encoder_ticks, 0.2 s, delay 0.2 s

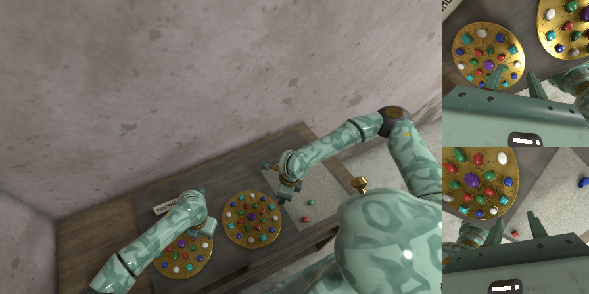R joints 105 27 -108 117 112 -87 69, 407 -82 108, 0 2 -100, 71 -70 -1, 50. L joints 94 58 -93 126 114 -103 56, 403 238 120, 0 0 -100, -70 -71 0, 50. Torso joints 281. Base. Camera 130 231 928, 57 -19 -80, -40 -91 -6
3247,2359,816,3374,3327,1063,2828,50,3115,2710,986,3481,3349,877,2684,50,281,0,0,2048

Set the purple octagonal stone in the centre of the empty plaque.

3277,2510,806,3442,3343,1039,2748,50,3115,2710,986,3481,3349,876,2684,50,281,0,0,2048
